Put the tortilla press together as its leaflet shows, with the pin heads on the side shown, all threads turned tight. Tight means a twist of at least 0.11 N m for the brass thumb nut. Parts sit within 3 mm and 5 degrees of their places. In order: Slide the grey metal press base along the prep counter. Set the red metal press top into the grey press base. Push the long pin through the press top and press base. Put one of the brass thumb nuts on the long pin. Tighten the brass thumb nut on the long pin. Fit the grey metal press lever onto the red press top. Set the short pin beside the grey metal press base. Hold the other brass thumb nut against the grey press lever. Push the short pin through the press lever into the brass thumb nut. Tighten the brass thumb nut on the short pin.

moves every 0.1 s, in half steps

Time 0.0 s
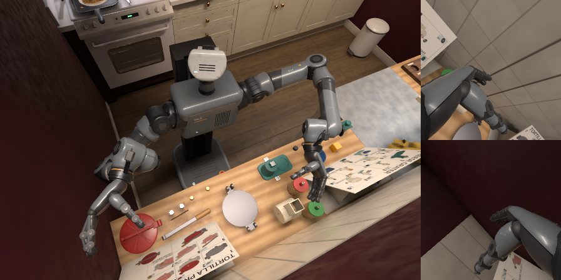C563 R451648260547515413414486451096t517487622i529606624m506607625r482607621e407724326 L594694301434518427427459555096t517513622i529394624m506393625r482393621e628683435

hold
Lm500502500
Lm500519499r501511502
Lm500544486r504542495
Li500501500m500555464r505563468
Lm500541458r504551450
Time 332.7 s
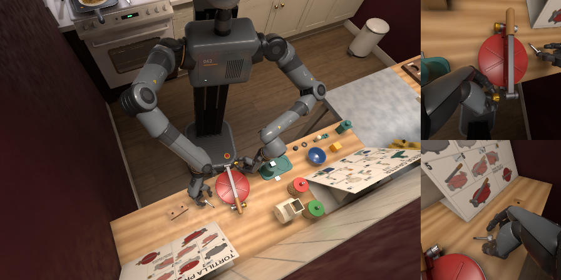C563 R507757304552581472430521432017t517523623i526570625m506544575r487540567e452645357 L546753348422550536474420554006t516470624i525440624m506456566r487459560e632704418

hold
R500500500
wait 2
R500504500t500501500i500498500
R497510500501502502500
R494518499503504500500
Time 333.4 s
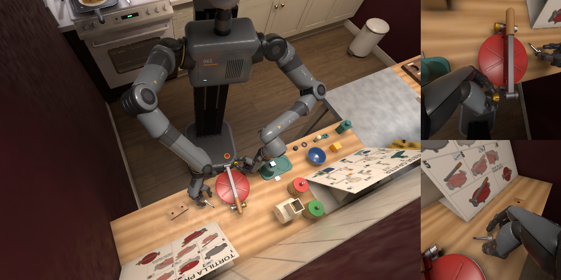C563 R507758304551581472430521432016t517524623i525569625m506544575r487540567e453646357 L546753348422550536474420554006t516470624i525440624m506456566r487459560e632704418

R494524499503506500500
R497522500501504502500
R499518498501502502500
R500514500
R501508502
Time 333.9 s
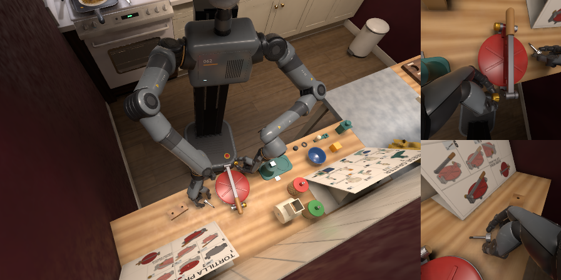C563 R506763303550582472427521435014t517524623i525567625m506544575r487540567e454650356 L546753348422551536474420554006t516470624i525440624m506456566r487459560e632704418

hold
Ri500502500
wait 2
Rt500502500i500499500
Rt500505500i500497500
hold
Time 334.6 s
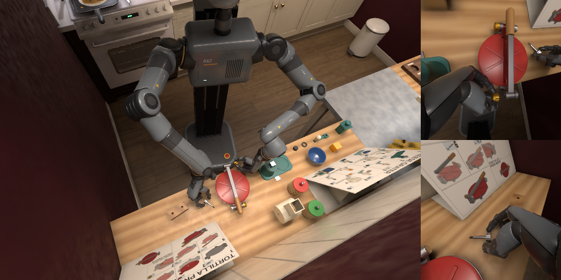C563 R506763303549582471427521435013t517525623i525567624m506544575r487540567e454650356 L546753348422550536474420554006t516470624i525440624m506456566r487459560e632705418

Rt500504500i500497500
Rt500504500i500497500
Rt500504500i500497500
Rt500504500i500496500
Rt500501500i500499500
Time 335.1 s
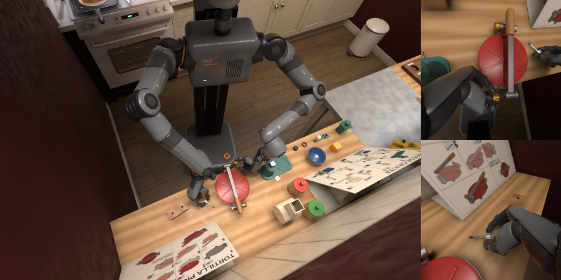C563 R506763303549582471427521435006t517531624i525564625m506544575r487540567e454650356 L546753348422551536474420554006t516470624i525440624m506456566r487459560e632704418

Rt500505498i499495498m500500498r500500498
Rt501509497i500492497m500500497r500500497
R500506503i499491497m500500497r500500497
Rm500500497r500500497
Rm500500497r500500497
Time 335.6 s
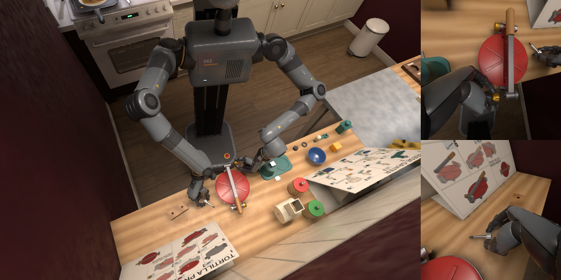C563 R506764303550582471427521435004t517532623i525563624m506544571r487540563e454650356 L546753348422550536474420554006t516470624i525440624m506456566r487459560e632704418

Rm500500497r500500497
Rm500500497r500500497
hold
R501500502m500500497r500501497
R500492503
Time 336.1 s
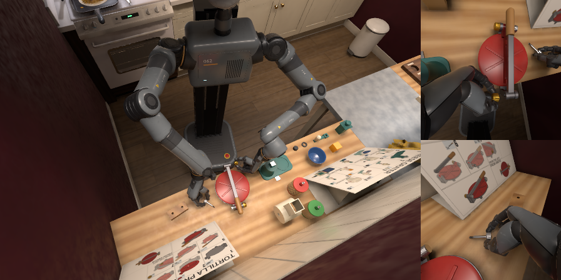C563 R506763304550582472427522435004t516533623i525563624m506544567r487541559e454650356 L546753348422550536474420554006t516470624i525440624m506456566r487459560e632704418

R498478501m500500497e498478504
R496462501t502505499i500495499m500501498r500501499
R490444507t502502500i500498500m500501499
R480428513m500500501r500501501
R470412517t501503499i500496499m500500502e436446538
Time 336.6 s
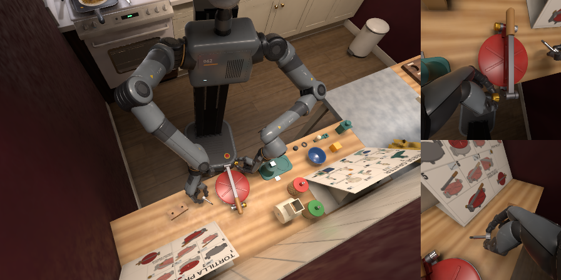C563 R504752305550582472427522435006t517532624i525564625m506545565r487542557e449640359 L546753348422550536474420554006t516470624i525440624m506456566r487459560e632704418

R464404519t500505499i499495499e424446549
R462404519t500506498i499494498e419456555
R464406519t501507498i500493498m500500499r500500499e420466560
R464404519t502508498i500492498m500500498
R464402519t502509498r500501498e425478573
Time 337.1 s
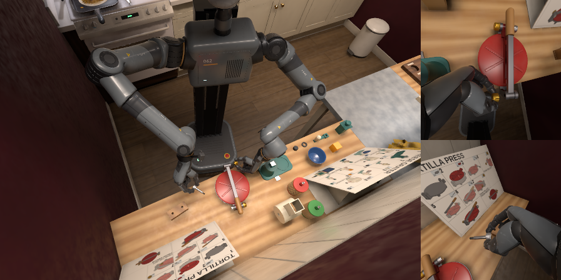C563 R493723311550582472427522435005t516532623i525563625m506545565r487542558e428629375 L546753348422550536474420554006t516470624i525440624m506456566r487459560e632704418

R464402519i499492497e423494577
R466408518t502510497i499490497
R472428513m500500499
R483452508
R494476502
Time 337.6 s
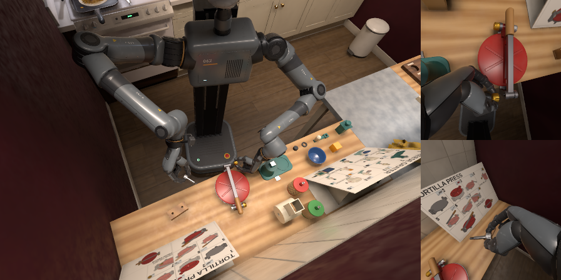C563 R486704315550582472427522435004t516533623i525563625m506545563r486543556e414628391 L546753348422550536474420554006t516470624i525440624m506456566r487459560e632704418

Rt502506499i499493498
R499500498t502503500i500496499m500500501r500499501
Rm500500502r500499502
Rt502505499m500500503r500499503
hold
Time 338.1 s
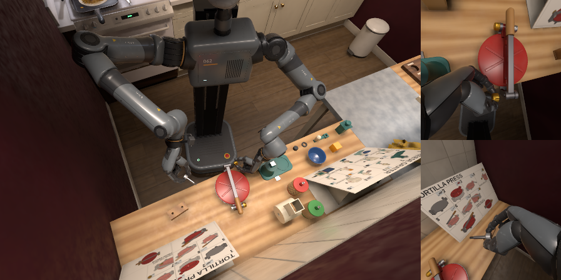C563 R486704315550582472427522435005t517532624i525563625m506544566r487542559e413628392 L546753348422551536474420554006t516470624i525440624m506456566r487459560e632704418

hold
R504502502
R508504504501502502500
R512506506502502503500
R516508508502504503500
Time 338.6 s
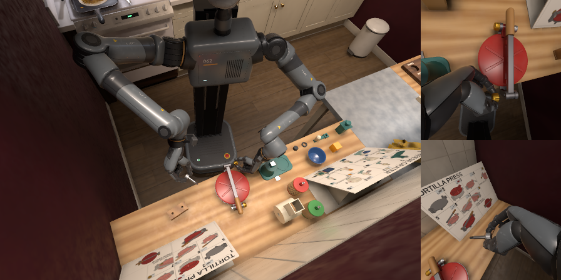C563 R488705316548583472426522436005t517532624i525563625m506545566r487542559e415628390 L546753348422551536474420554006t516470624i525440624m506456566r487459560e632704418

R522510509505506504500
R526512511506506505500
R530514513508508507500
R532514516508510507500
R536514518509514508500e546496458
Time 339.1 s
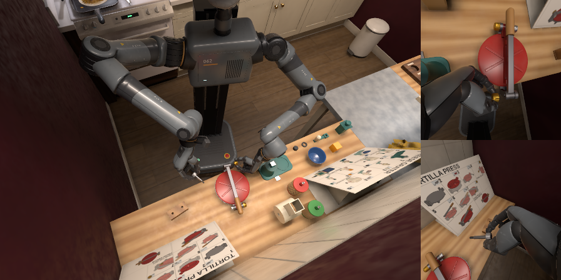C563 R495709319541587474420521444005t517532624i525563625m506545566r487542559e423625382 L546753348422551536474420554006t516470624i525440624m506456566r487459560e632704418

R539514519510518510500e553500453
R540514520513520510500e563498453
R543512521516526511500t501505499m500500501e570500453
R545512524521532512500e577506453
R547510523524538512500
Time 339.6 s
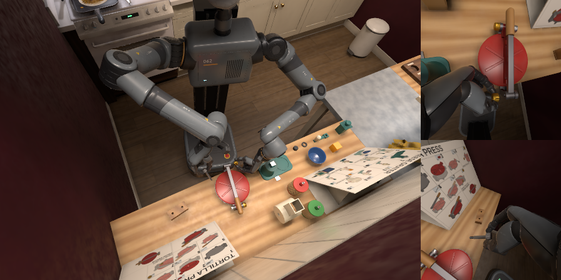C563 R505712324528594478408519465005t517532624i525563625m506544567r487542559e441625369 L546753348422551536474420554006t516470624i525440624m506456566r487459560e632704418

R546508521526548511500t501506498i500494498
R546504521529556508500t501508498i500493498m500500499r500500499
R542502519532562506500i499492498m500500498r500500498
R538500517536572501500t501509497i499491497m500500497r500501498
R535500514540586493500t502510497i499490497r500501498
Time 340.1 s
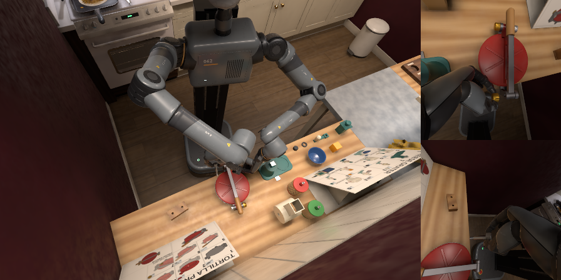C563 R517714331514599498406514532004t516533623i525563625m506545565r486543558e460633360 L546753348422550536474420554006t516470624i525440624m506456566r487459560e632704418

R534498509542600486500
R530496507540612477500m500500499
R525496504538622467500
R519494498529622458500
R512494496519610458500
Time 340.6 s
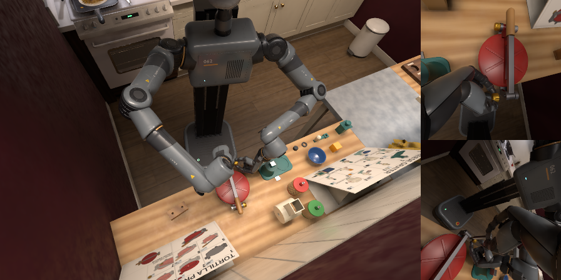C563 R526713332544590499487507599004t516533623i525563625m506545564r486543557e448648358 L546753347422550536474420554006t516470624i525440624m506456566r487459560e632704418

R506494495510592463500e382534543
R505494494502578466500e393536550
R504496492499570468500e403536555
R500498490494564469500e417530557
R496498491490558473500e427530557
